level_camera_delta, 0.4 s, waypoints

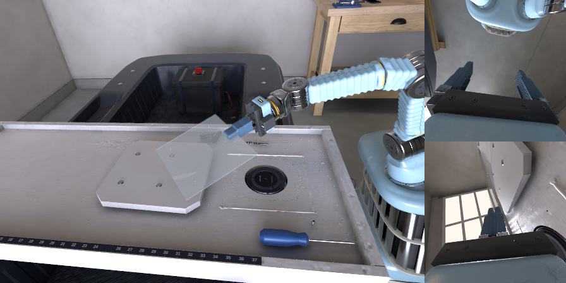R 21 413 593, -86 25 -45, 21 97 14, 2. L 798 337 517, 0 100 0, 99 0 -13, 94. Camera 1298, -4 59 81, 100 7 0

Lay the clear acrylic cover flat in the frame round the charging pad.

R547494503504443496498 L500500500500500500500
